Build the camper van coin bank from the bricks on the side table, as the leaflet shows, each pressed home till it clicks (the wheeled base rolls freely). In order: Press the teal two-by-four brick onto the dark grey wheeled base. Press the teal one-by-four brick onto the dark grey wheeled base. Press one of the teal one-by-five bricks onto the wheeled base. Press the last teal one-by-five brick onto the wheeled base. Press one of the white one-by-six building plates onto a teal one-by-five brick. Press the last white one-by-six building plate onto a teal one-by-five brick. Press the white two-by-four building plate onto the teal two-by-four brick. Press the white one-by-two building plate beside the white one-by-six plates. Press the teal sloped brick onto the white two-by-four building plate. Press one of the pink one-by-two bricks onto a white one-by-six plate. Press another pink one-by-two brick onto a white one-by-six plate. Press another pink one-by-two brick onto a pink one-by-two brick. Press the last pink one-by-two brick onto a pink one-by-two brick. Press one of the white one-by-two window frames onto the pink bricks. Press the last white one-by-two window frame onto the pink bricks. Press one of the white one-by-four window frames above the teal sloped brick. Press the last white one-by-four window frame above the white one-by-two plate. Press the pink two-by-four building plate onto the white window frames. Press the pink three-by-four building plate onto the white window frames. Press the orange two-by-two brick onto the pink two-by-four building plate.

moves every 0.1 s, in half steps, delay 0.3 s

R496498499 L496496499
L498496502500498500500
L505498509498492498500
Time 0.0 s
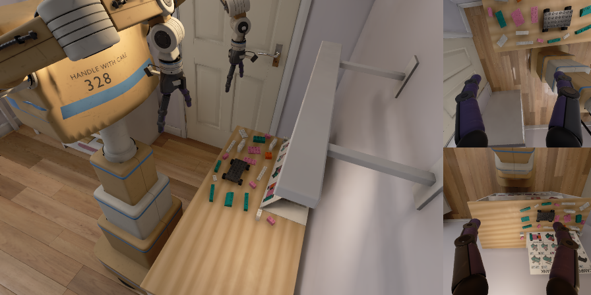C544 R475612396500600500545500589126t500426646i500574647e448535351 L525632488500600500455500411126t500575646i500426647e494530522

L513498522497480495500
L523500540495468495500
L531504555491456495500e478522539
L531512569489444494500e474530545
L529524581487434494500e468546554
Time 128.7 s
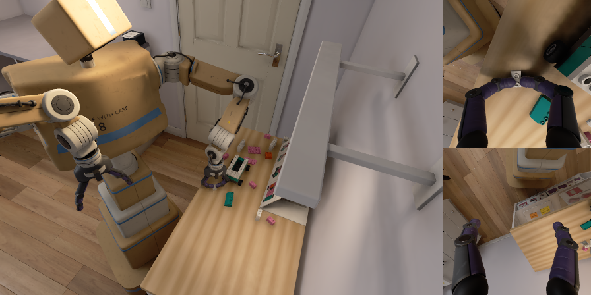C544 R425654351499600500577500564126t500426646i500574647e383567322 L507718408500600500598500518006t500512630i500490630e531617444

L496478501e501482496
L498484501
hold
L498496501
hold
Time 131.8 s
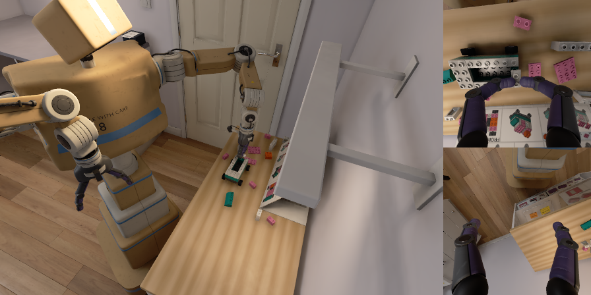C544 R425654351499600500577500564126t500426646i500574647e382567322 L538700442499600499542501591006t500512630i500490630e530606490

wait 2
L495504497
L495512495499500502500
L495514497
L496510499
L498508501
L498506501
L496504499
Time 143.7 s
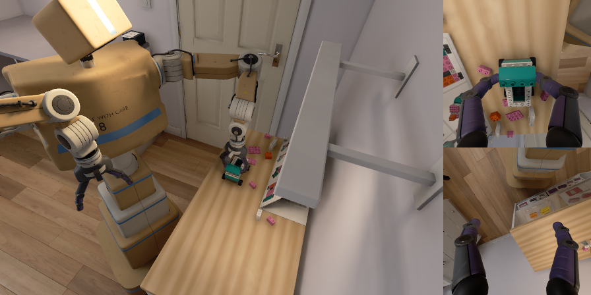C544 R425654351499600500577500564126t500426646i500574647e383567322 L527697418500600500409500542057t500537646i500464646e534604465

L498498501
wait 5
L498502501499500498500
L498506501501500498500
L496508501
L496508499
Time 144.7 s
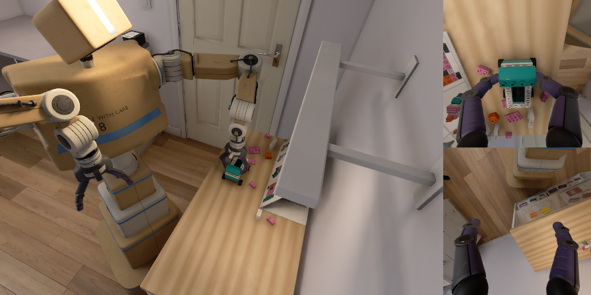C544 R425654351499600500577500564126t500426646i500574647e383567322 L527697418500600500409500541057t500537646i500464646e534604465

L498512499
L498516501
L499520502
L499524502
L499522504
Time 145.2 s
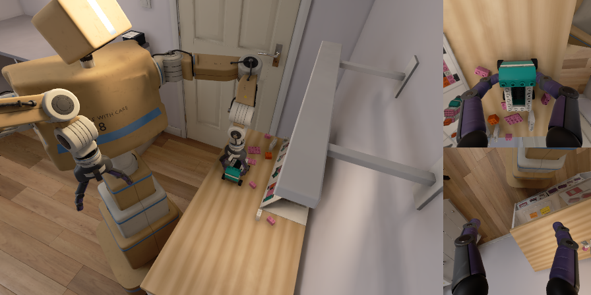C544 R425654351500600500577500564126t500426646i500574647e383567322 L527700417501600501409501541057t500537646i500464646e534606463

L497516505
L498508507
L497500505
L497500505
L497500503
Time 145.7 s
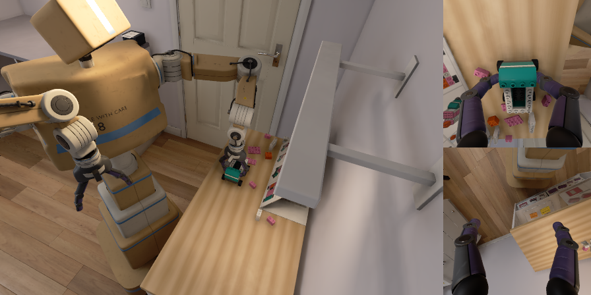C544 R425654351500600500577500564126t500426646i500574647e383567322 L526701417501600500409501541057t500538645i500465646e534607463

L497500503
hold
Lt500475494i500536489
Lt500491499i500513498
Lt500501500i500499500
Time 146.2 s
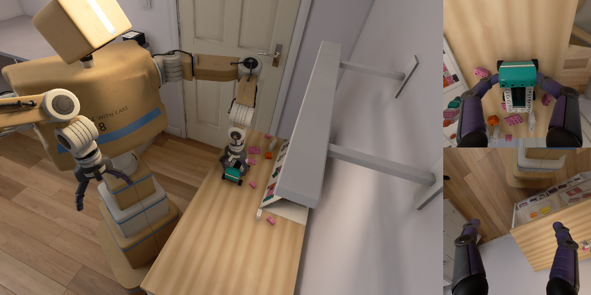C544 R425654351499600500577500564126t500426646i500574647e383567322 L527701418501600501409501541057t500538645i500465646e534607463

Lt500503500i500497500
Lt500505500i500496500
Lt500509500i500492500
Lt500506501i500492501
Lt500503501i500495501
hold
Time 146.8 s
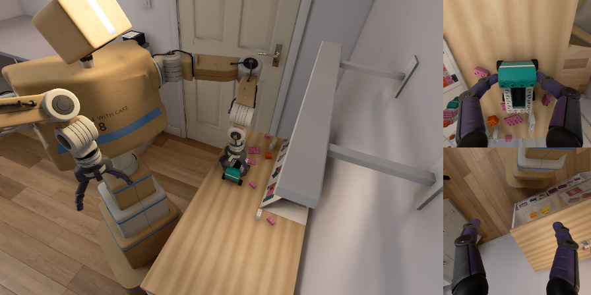C544 R425654351499600500577500564126t500426646i500574647e383567322 L527702418501600501409501541063t500541645i500461646e534607463

Lt500499500
L498494501
L498484501
L498472501
L498464501
L499462498500502500500
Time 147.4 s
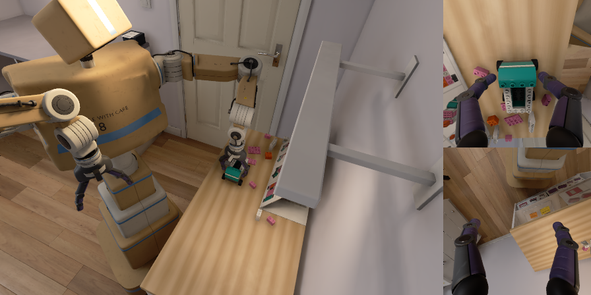C544 R425654351499600500577500564126t500426646i500574647e383567322 L527701418501600501409501541075t500546646i500454647e534607463

L503470497500512500500
L508482498500522500500
L512490497500530500500e498486492
L513494496500536500500
L515496496500540500500
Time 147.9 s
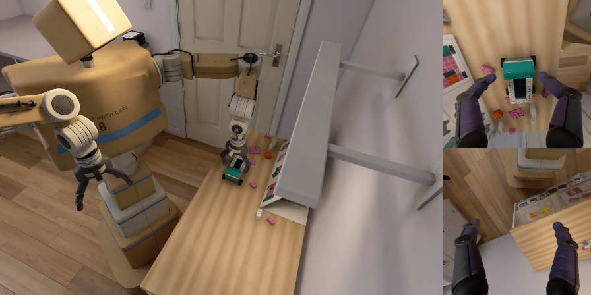C544 R425654351499600500577500564126t500426646i500574647e383567322 L527694417501600500412501547075t500546646i500454647e534603465

L515498496500540500500
L513498496500538500500
L513498496500538500500
L515498496499540498500
L515498494499540498500
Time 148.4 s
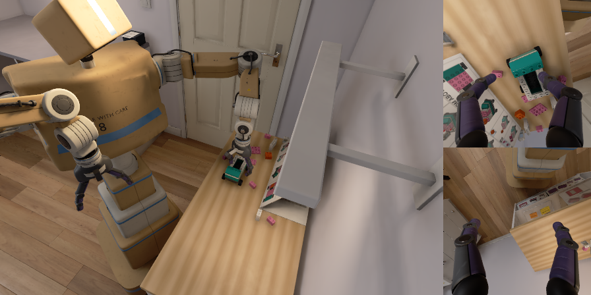C544 R425654351499600500577500564126t500426646i500574647e383567322 L532693416501600500432500573075t500546646i500454647e534601464

L515498494500540500500
L513498494500538500500
L513498496500538500500
L515498496499540498500e499492488
L515500496499540498500
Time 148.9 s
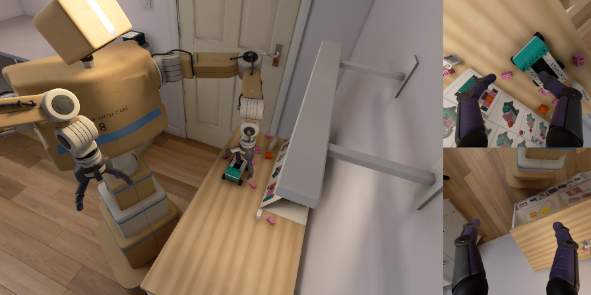C544 R425654351499600500577500564126t500426646i500574647e383567322 L537694415500600500463500593075t500546646i500454647e534601463

L513500496500538500500
L513500496500538500500
L515500496500540500500
L513502496500540500500
L512502497500538500500
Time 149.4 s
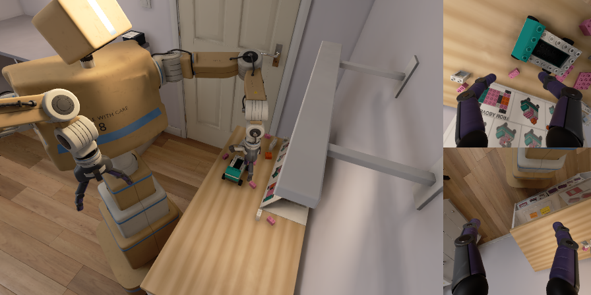C544 R425654351499600500577500564126t500426646i500574647e383567322 L541694414500600500498500600075t500546646i500454647e534600461

L513502496499538498500
L513504496499540498500
L512506497500540500500
L510508497500538500500
L510508497499538498500
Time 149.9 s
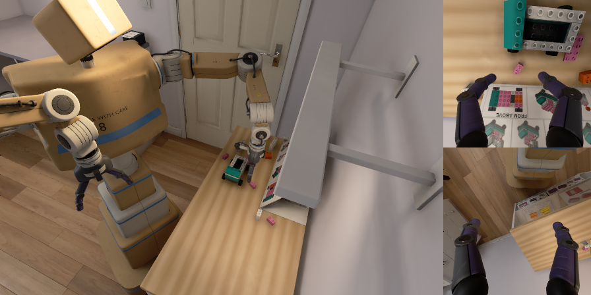C544 R425654351499600500577500564126t500426646i500574647e383567322 L546696412500600499533501594075t500546646i500454647e534600459

L508510498499538498500
L504512499500538500500
L499514498500538500500
L500514500500530500500
L498510501499520498500
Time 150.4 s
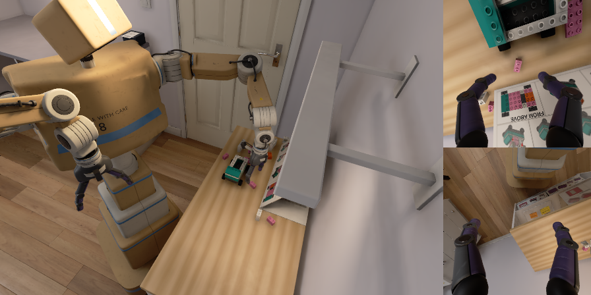C544 R425654351499600500577500564126t500426646i500574647e383567322 L549699411500600500565501576075t500546646i500454647e534601456

L498504501499510498500
hold
hold
L496496501500500500500
L496498501t500495500i500505500
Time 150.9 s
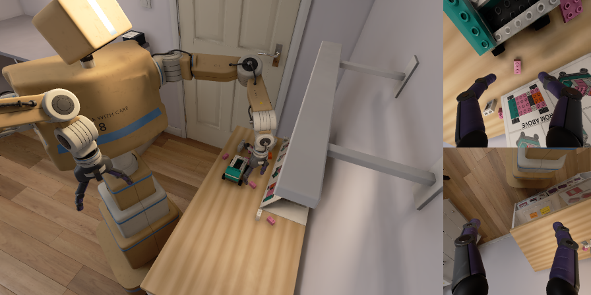C544 R425654351499600500577500564126t500426646i500574647e383567322 L549702411500600500579500562075t500546646i500454647e533602455

L496506501t500489500i500511500
L498518501500502500500t500488500i500512500e500522492
L498534501t500488500i500512500e501536489
L496546501t500488500i500512500e500542485
L496540501t500497499i500506499
L498526501499500498500t500487496i500520494
L496510501t500496499i500505499
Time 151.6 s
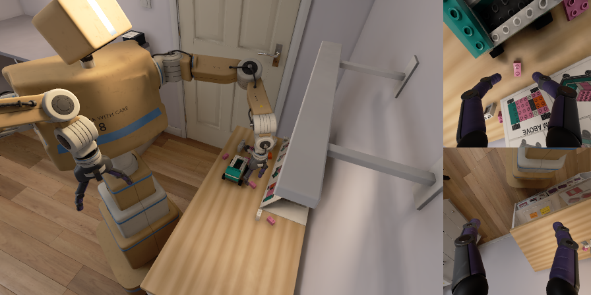C544 R425654351499600500577500564126t500426646i500574647e383567322 L549707411499600500579501561052t500534646i500465647e534606454

Lt500486497i500518495
Lt500504502i500496502
Lt500504502i500494502
Lt500500502i500498503
Lt500497501i500501502
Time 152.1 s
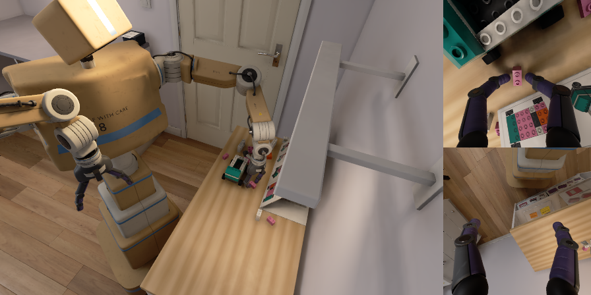C544 R425654351499600500577500564126t500426646i500574647e382567322 L549714411500600500579500561024t500521644i500481644e533611453

Lt500496500
Lt500496500i500505500
Lt500495500i500505500
Li500506500
Lt500495500i500505500
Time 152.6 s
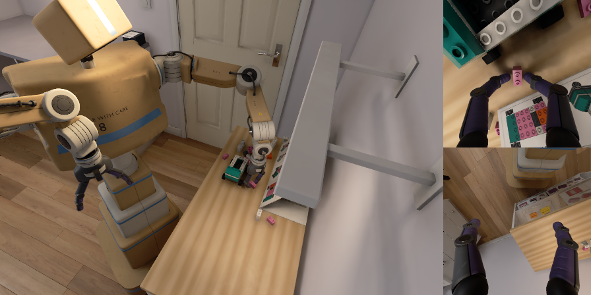C544 R425654351499600500577500564126t500426646i500574647e382567322 L549714411500600500579500561022t500520646i500481647e533611453

Lt500499500i500501500
Lt500492496i500513494
Lt500483492i500525487
L498496501t500477488i500533480
L498486501i500532481
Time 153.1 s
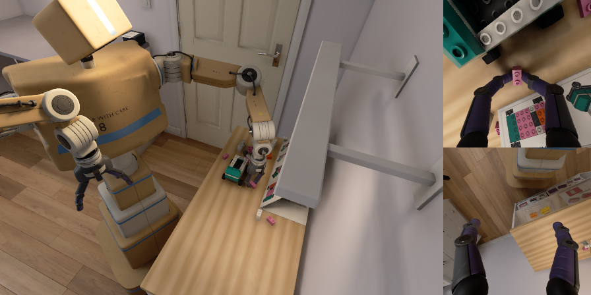C544 R425654351499600500577500564126t500426646i500574647e382567322 L549714411500600500579500561013t500515646i500485647e533611453

L498474501500502500500
L496466501500504500500
L495466504502508499500
L495464504500520500500
L491464507500530500500
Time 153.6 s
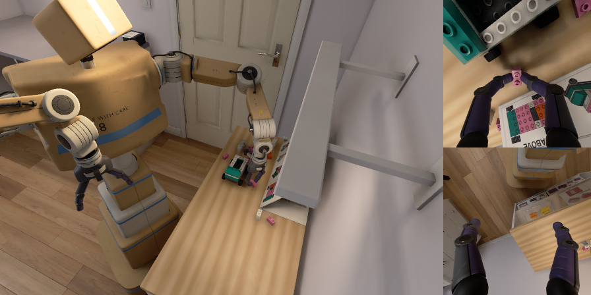C544 R425654351499600500577500564126t500426646i500574647e382567322 L549711411500600500580500560009t500513645i500487646e533609453

L490464509500536500500
L490466509500538500500
L487468512502540499500
L483470515502540499500
L482470518500540500500
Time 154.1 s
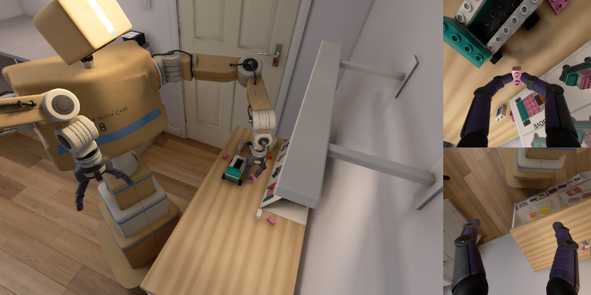C544 R425654351499600500577500564126t500426646i500574647e382567322 L548702413500600500592500540009t500513645i500487646e534604457

L483474519501538502500
L481476520501538502500
L481478520500538500500
L479480522500540500500
L477482523500538500500
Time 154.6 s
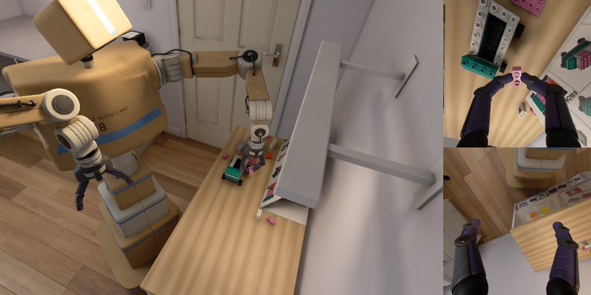C544 R425654351499600500577500564126t500426646i500574647e382567322 L544695417500600500600500505009t500513645i500487646e534599463

L476486526502538499500
L478488525502536499500
L479494522500528500500
L482498518500518500500
L488498510501508502500
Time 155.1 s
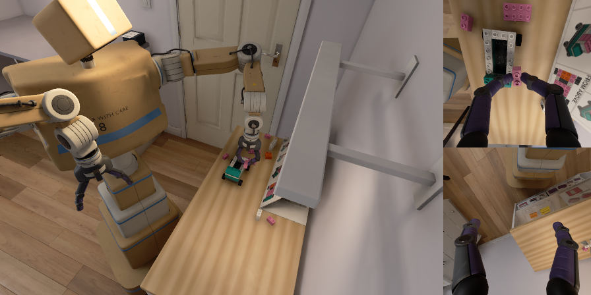C544 R425654351499600500577500564126t500426646i500574647e382567322 L539691423500600500595500469009t500513645i500487646e533597470

hold
hold
hold
hold
hold
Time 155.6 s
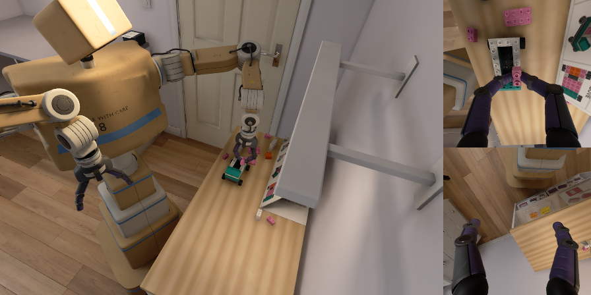C544 R425654351499600500577500564126t500426646i500574647e382567322 L537691426500600500591500459009t500513645i500487646e533597473

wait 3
L496512501t500476487i500536478
L499526502502502499500t500474485i500538475
L499528502i500539475
L498522501500500500500e503522495
L496516501e502524501
L498510501
L498508501
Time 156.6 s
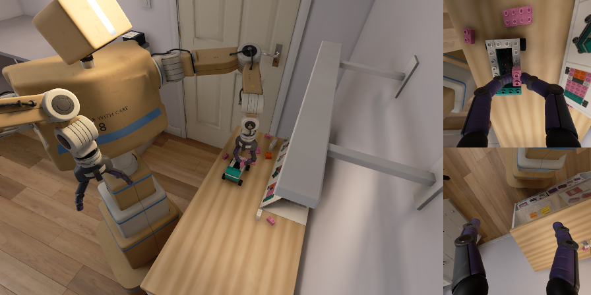C544 R425654351499600500577500564126t500426646i500574647e382567322 L537696426499600501591501458009t500513645i500487646e534599472

L496510501
L496514501
L497516503
L499516502
hold
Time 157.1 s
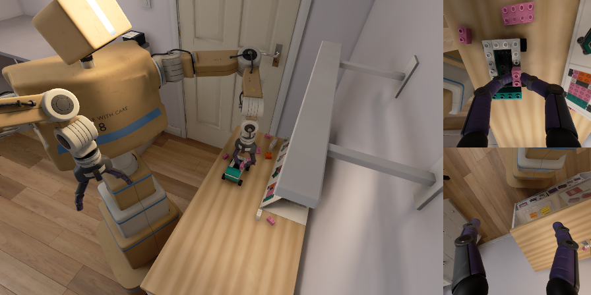C544 R425654351500600500577500564126t500426646i500574647e382567322 L537699426500600501591501458009t500512644i500487646e534602472

hold
L499512504
L498506507
L497500505
hold
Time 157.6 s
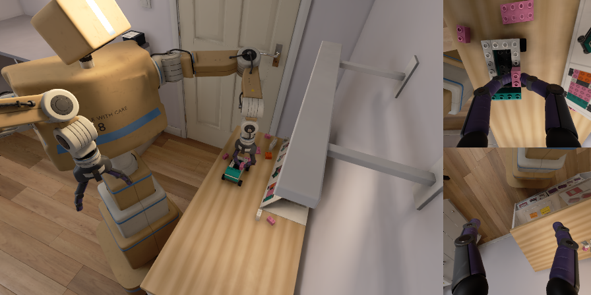C544 R425654351500600500577500564126t500426646i500574647e383567322 L537699426500600500591501458008t500511643i500486646e534602471

hold
hold
L497496503
L497492503
L496488501
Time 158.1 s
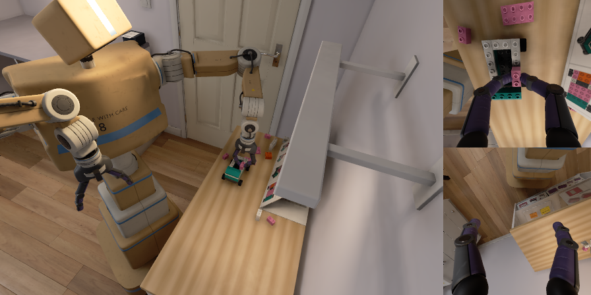C544 R425654351499600500577500564126t500426646i500574647e383567322 L537699426499600501591501458009t500512644i500487646e534602472

L496486499
hold
hold
hold
hold
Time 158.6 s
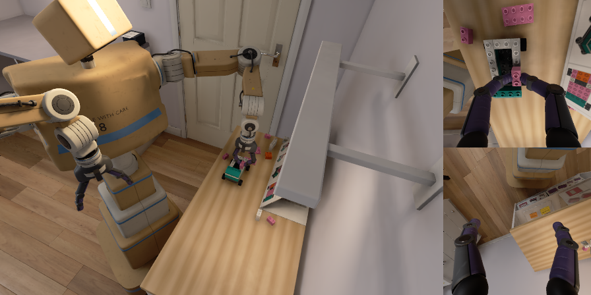C544 R425654351499600500577500564126t500426646i500574647e382567322 L537697426499600501591501458009t500512644i500487646e534602472

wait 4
L500500500501500502500
L500502500504498505500
L500504500
L498504501
L496508501
L496510501
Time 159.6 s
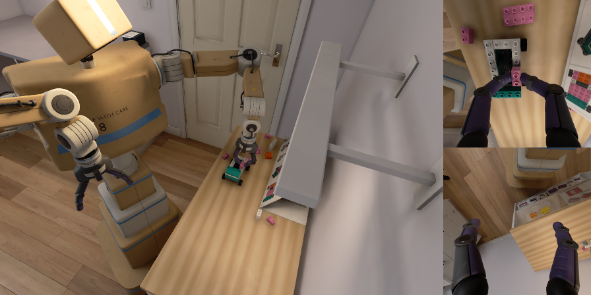C544 R425654351499600500577500564126t500426646i500574647e382567322 L537698426497600502591504459009t500512644i500487646e534602471

L497514503
L497516503
L499516504
L499516504
hold
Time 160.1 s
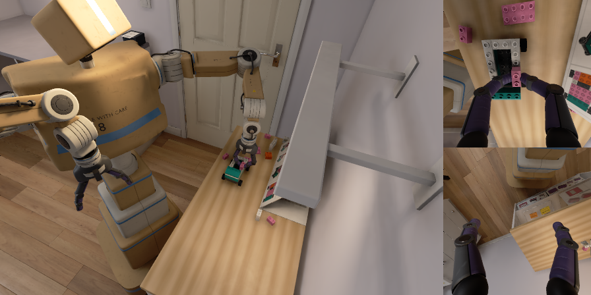C544 R425654351500600500577500564126t500426646i500574647e383567322 L537699426497600502591503459008t500512644i500487646e534602470

L497512505
L498506507
L498502507
L497500505
hold
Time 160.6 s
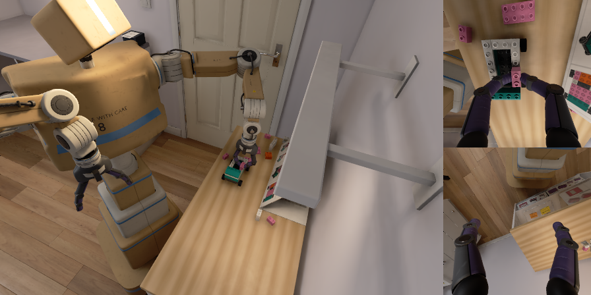C544 R425654351499600500577500564126t500426646i500574647e383567322 L537699425497600502591504459008t500511644i500487646e534603470

hold
hold
L497498503
L497492503
L496490501
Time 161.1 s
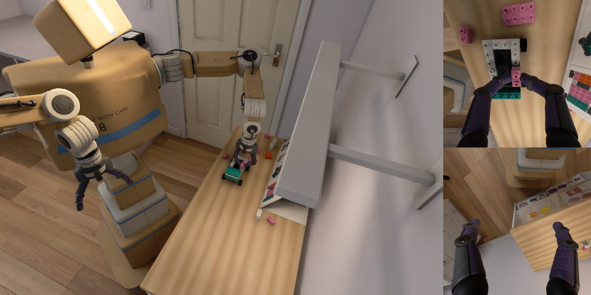C544 R425654351499600500577500564126t500426646i500574647e383567322 L537699426497600502591504459009t500512644i500487646e534602471

L496488499
L496490499
hold
hold
hold
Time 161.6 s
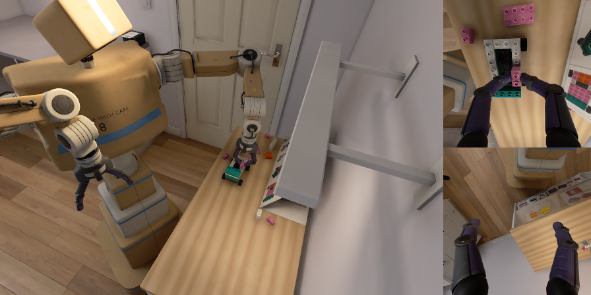C544 R425654351499600500577500564126t500426646i500574647e382567322 L537698426497600502591504459009t500512644i500486646e534602471

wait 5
L498500501
L499502502500502500500
L499504502
L498506501
L496508499
L496510501
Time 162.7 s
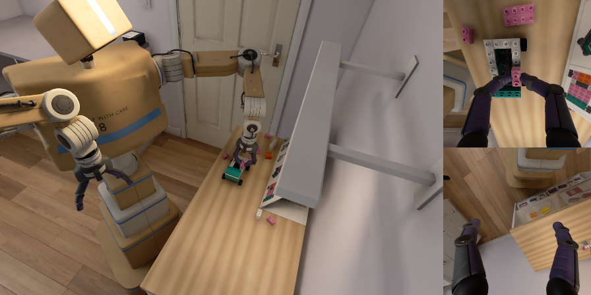C544 R425654351499600500577500564126t500426646i500574647e382567322 L537698426497600502591504459009t500512644i500486646e534602471

L497514503
L497516505
L499516504
L499516504
hold
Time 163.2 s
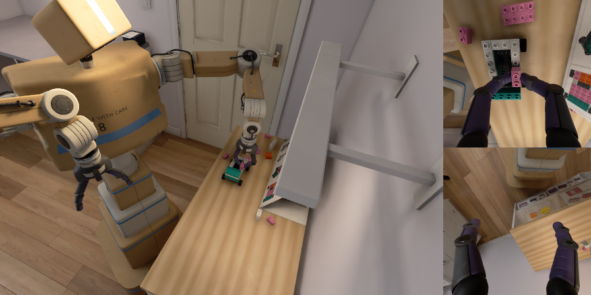C544 R425654351500600500577500564126t500426646i500574647e383567322 L537699426497600502591504458009t500511644i500486646e534603471

L497514505
L497506505
L498502507
L497502505
hold
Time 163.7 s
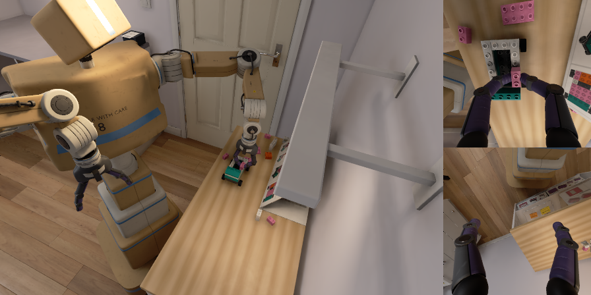C544 R425654351500600500577500564126t500426646i500574647e383567322 L537699426497600502591504458008t500511643i500486646e534603470

L497502503
hold
hold
hold
L497496503
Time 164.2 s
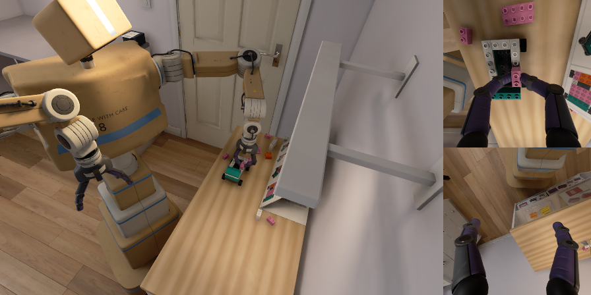C544 R425654351499600500577500564126t500426646i500574647e383567322 L538699426497600502591504458009t500511644i500486646e534603471

L496492501
L496490501
L496488501
L496490501
hold
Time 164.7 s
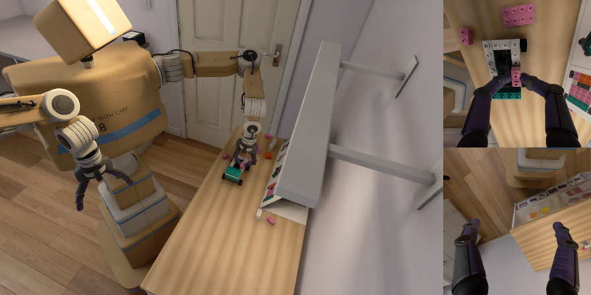C544 R425654351499600500577500564126t500426646i500574647e383567322 L538699426497600502591504458009t500511644i500486646e534603471

hold
hold
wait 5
L498500499
L498502499501498502500
L498504499
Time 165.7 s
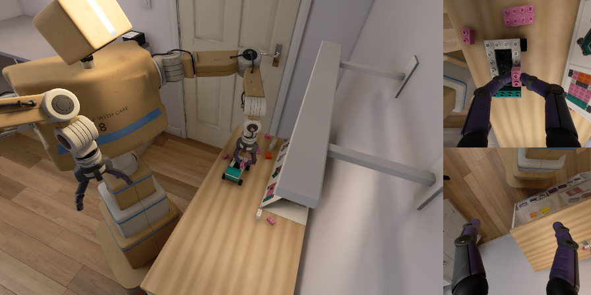C544 R425654351499600500577500564126t500426646i500574647e382567322 L537698426497600502591504458009t500511644i500486646e534602471

L498504501
L496508501
L496510501
L496512501
L496510501
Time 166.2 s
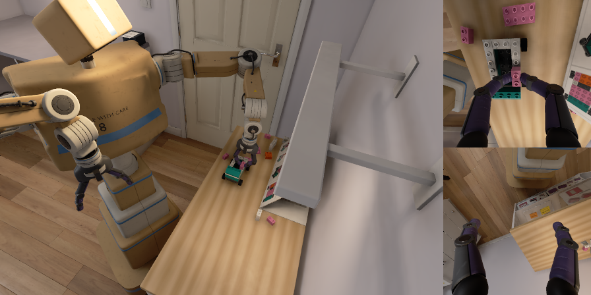C544 R425654351499600500577500564126t500426646i500574647e382567322 L537699426496600503591505459009t500511644i500486646e534603471

L499510502
L501510502
hold
L499506504
L499500504
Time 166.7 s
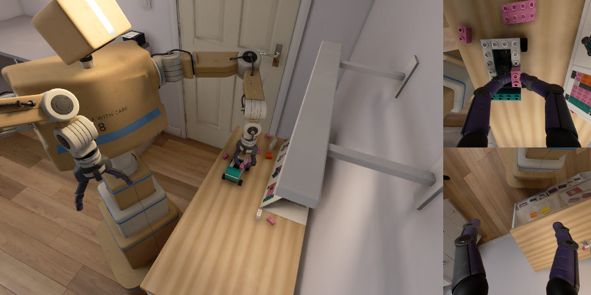C544 R425654351500600500577500564126t500426646i500574647e383567322 L537700426496600502591505459009t500511643i500486646e534603470

L497494505
hold
Li500540473
hold
hold
